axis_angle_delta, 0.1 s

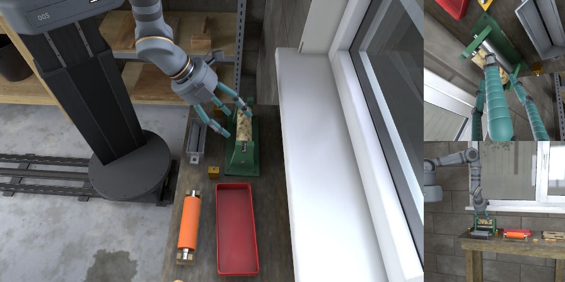R 508 281 120, 36 47 -81, -50 -64 -59, 77. Camera 885 -26 702, -49 30 -82, 56 83 -2

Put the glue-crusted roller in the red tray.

position: 0.9 0.9 -1.8; rotation: 0.40 0.83 -0.38 0.5
